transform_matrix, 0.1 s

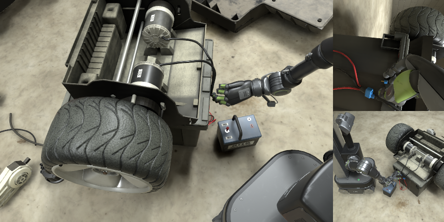R 500 -118 266, 83 15 -54, -3 98 22, 22, tips 16 30 113, 26 70 114, 5 67 113, -12 46 64, -26 44 59. Camera 172 295 1119, 42 -23 -88, -63 -77 -10
matrix: -0.557 -0.029 0.830 0.500 0.166 0.975 0.146 -0.118 -0.814 0.219 -0.538 0.266; gripper: 0.022; thumb: 0.016 0.030 0.113; index: 0.026 0.070 0.114; middle: 0.005 0.067 0.113; ring: -0.012 0.046 0.064; little: -0.026 0.044 0.059

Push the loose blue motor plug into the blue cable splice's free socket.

matrix: -0.554 -0.031 0.832 0.502 0.166 0.975 0.146 -0.118 -0.816 0.219 -0.536 0.267; gripper: 0.027; thumb: 0.016 0.029 0.113; middle: 0.005 0.077 0.115
